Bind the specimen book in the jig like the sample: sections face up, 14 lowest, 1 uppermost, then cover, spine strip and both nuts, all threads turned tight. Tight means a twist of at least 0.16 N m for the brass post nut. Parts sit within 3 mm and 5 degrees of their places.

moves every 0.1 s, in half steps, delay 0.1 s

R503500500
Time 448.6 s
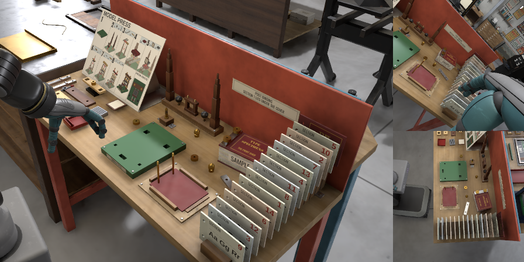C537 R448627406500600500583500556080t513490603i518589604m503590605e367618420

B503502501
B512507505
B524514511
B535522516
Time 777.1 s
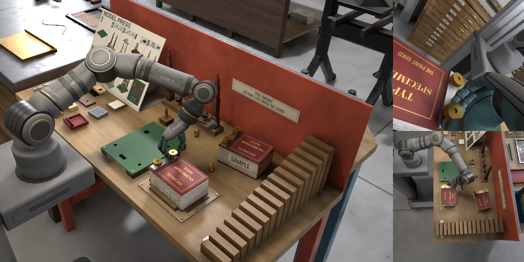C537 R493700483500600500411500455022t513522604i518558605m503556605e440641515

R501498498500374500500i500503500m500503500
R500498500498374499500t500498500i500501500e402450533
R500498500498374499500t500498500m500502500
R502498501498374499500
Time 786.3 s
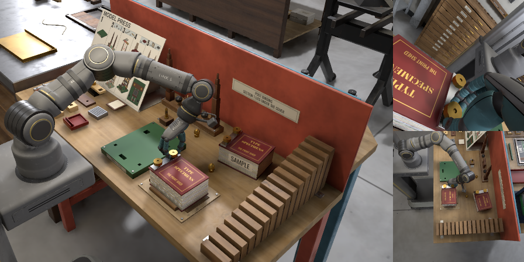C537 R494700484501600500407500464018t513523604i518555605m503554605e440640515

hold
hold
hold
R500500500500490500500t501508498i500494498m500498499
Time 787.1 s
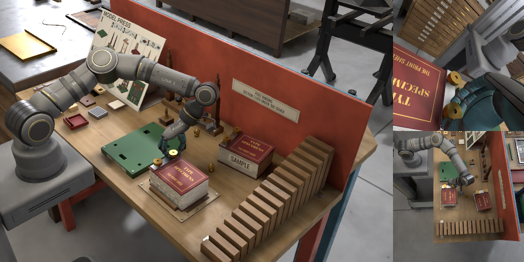C537 R493700484500600500405500468021t513521604i518557606m503554605e443641512

R501500498500426500500t500498500i500502500m500503500
R501500498500448500500t499496500i500504500m500504500e467492527
R500498500i500504500
Rt500499500
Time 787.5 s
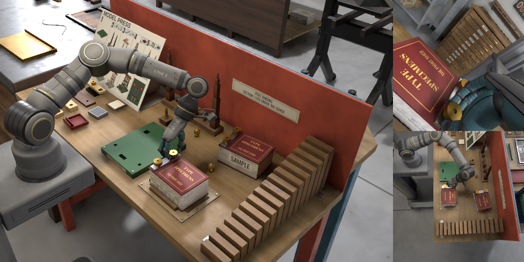C537 R493700483500600501425500434028t513518604i518560606m503558605e436638517

hold
Rm500501500
Rt500503500i500496500m500498500
Rt500505500i500494500m500496500
Rt500505500i500494500
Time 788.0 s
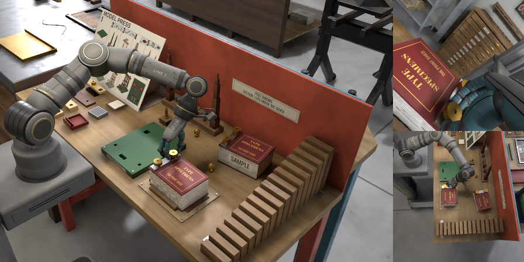C537 R493700483500600500426500433027t513519604i518560606m503559605e436638518

Rt500502500i500494499m500496500
Rt500503499i500497499m501500500
Rt501509498i499495498m501499499
Rt501514496i499492498m500498499
Rt501514496i499491497m500497499
R500500500500504500500t501514496i500490497m500497499
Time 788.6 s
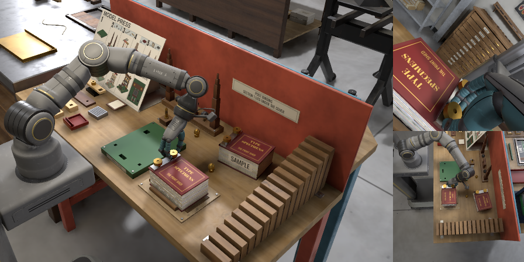C537 R494700484500600500426500433020t513522604i518556605m504555604e436638518

R498500499500526500500m500497499
R500500500500554500500t502514496
R501500498500572500500t502509498i499493499m500499500
R500498500500574500500t503511497i499492498m500498499
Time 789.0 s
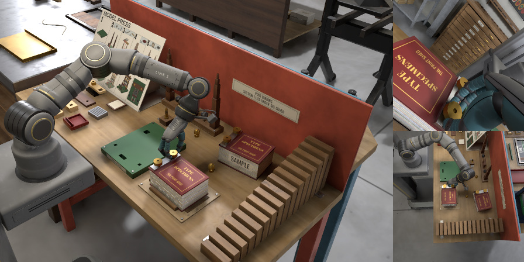C537 R493700484500600500417500444019t512523604i519555605m503554604e438639516

R498498499500552500500t503510498i499492498m500498500
Rt503512497m500497499
Rt503513497i499492498
Rt502511497i499493498
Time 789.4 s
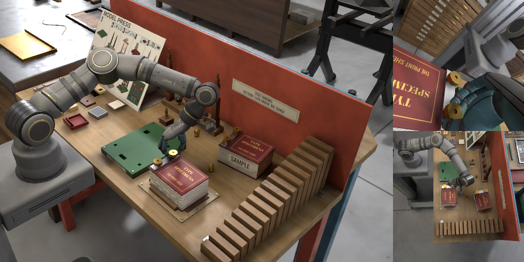C537 R494700483500600500403500476020t512522604i518555605m503555605e443641511

Rt502513497i499492498
Rt502510497i499494498
R499500502500490500500t501504500i500498500m500499500
R499500502500476500500t500499500i500501500m500501500
R500500500500442500500t500499500i500501500m500502500
R500500500500410500500t500499500i500502500m500503500
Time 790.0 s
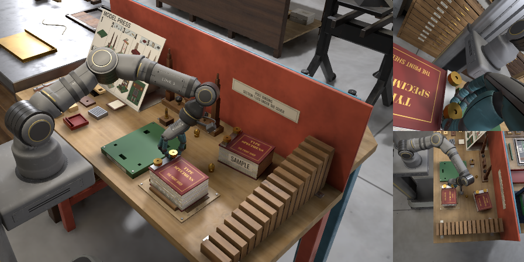C537 R493700483500600500405500467022t513521605i518556606m503555605e441640513

R502500501500388500500t500498500i500503500m500503500
R502500501500382500500t500497500i500504500m500503500e419468550
R501500498500380500500
R501500498498380499500i500502500
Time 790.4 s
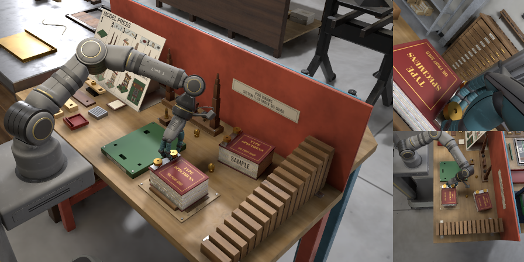C537 R494700484500600501439501421027t513519605i518559605m503559605e432636520

R500498500498382499500i500502500
R500498500498388499500
R500500500500424500500m500501500
R500500500500462500500
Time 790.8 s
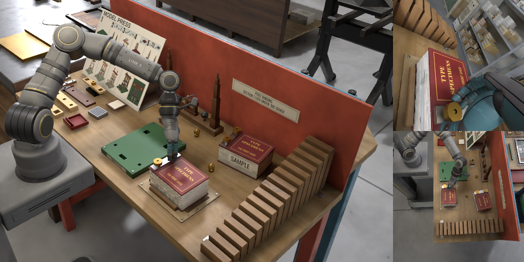C537 R493700483500600501508501400030t513518604i518561605m503560605e416626522

R503500500
hold
hold
hold
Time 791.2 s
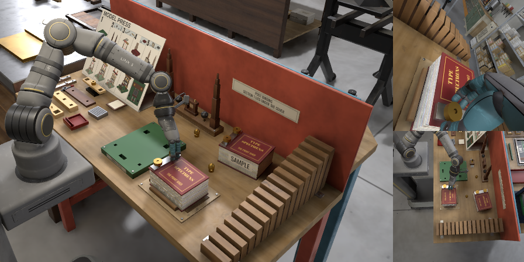C537 R493700484500600500524500403031t513517604i518562605m503561605e413623521

hold
R501500498
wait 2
R501500498t500505500i499495500m500496501
hold
Rt500505500i500494500m500495500
Rt500499500i500494500m500494500
